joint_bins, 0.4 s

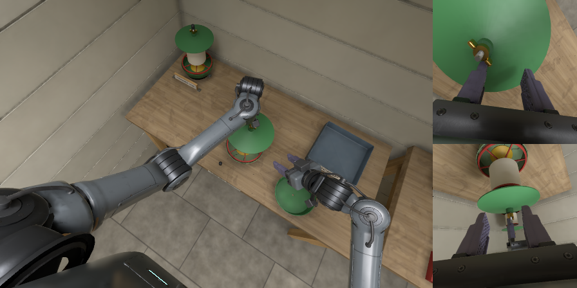R joints 16 24 -21 101 -66 -33 41, 499 -68 343, 35 61 -71, -87 50 0, 50. L joints 33 -5 -17 64 34 -99 19, 594 146 292, 0 0 -100, -59 81 0, 52. Torso joints 648. Base. Camera 207 30 1015, 31 19 -93, 54 -84 0

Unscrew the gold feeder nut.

128 128 128 128 128 128 128 136 107 137 112 163 129 115 123 140 128 128 128 128
